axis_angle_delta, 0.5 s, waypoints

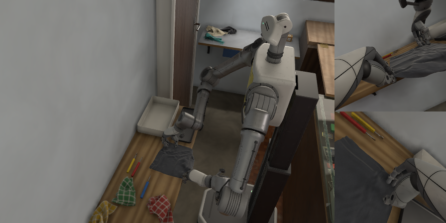R 497 34 19, -15 0 -99, 99 1 -15, 33, tips 15 26 134, 24 74 135, 7 76 135, -11 76 131. L 346 234 15, 49 -24 -84, -87 0 -50, 0, tips 17 -44 135, 22 -57 136, 8 -52 136, -11 -51 132. Base. Camera 178 1222 1371, 21 -72 -66, -96 -29 1

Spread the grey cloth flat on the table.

right position: 2.5 0.5 -0.1; rotation: -0.19 -0.15 0.97 1.2; gripper: 3.5; thumb: 0.0 0.0 0.0; index: 0.1 0.3 0.0; middle: 0.0 0.1 0.0
left position: 0.0 0.0 0.0; thumb: 0.4 -3.0 -1.3; index: -0.1 1.9 -0.8; middle: -0.2 0.8 -0.4; ring: 0.0 -0.1 0.0
base: 0.0 0.0 0.0
